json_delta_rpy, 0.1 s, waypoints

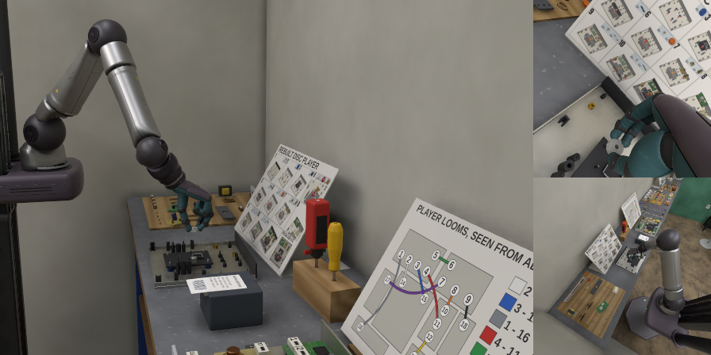R 444 -306 915, 1 -1 -100, 97 24 0, 13, tips 15 31 125, 24 60 126, 6 58 125, -10 43 56, -22 42 51. Base. Camera 225 -1802 1368, 26 94 -21, 96 -26 1

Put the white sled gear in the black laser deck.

{"arm": {"position": {"x": -13.5, "y": -14.4, "z": -38.4}, "rotation": {"roll": 0.5, "pitch": 0.0, "yaw": 4.0}, "grip": 0.02, "thumb": {"thumb_x": 2.3, "thumb_y": 12.8, "thumb_z": -2.9}, "index": {"index_x": -1.1, "index_y": -7.7, "index_z": -2.1}, "middle": {"middle_x": -0.5, "middle_y": -4.6, "middle_z": -1.9}, "ring": {"ring_x": -0.2, "ring_y": 0.3, "ring_z": -0.2}, "little": {"little_x": 0.7, "little_y": -0.8, "little_z": 0.0}}, "base": {"forward": 0.1, "left": 0.0, "turn_left": 0.0}}
